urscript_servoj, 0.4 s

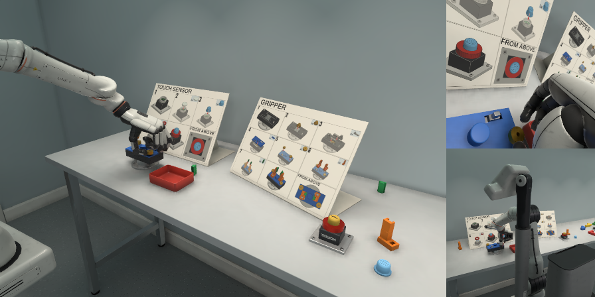R joints 0 5 113 -58 52 66, 617 -103 66, 3 -3 -100, 61 -79 4, 20, tips 18 36 156, 24 92 157, 9 62 106, -14 57 93, -30 55 85. Torso joints 339. Base. Camera -186 -874 521, 80 47 -37, 50 -87 -1
servoj([0.0082, 0.0854, 1.9723, -1.0203, 0.9039, 1.1546])
rq_move(218)
set_thumb([0.018, 0.036, 0.156])
set_index([0.024, 0.092, 0.157])
set_middle([0.009, 0.062, 0.106])
set_ring([-0.014, 0.057, 0.093])
set_little([-0.030, 0.055, 0.085])
set_torso([0.339])
set_base([0.000, 0.000, 0.0000])

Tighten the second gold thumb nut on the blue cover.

servoj([-0.0103, 0.0656, 1.9956, -1.0245, 0.8912, 1.1565])
rq_move(230)
set_thumb([0.027, 0.043, 0.154])
set_base([0.000, 0.000, 0.0003])
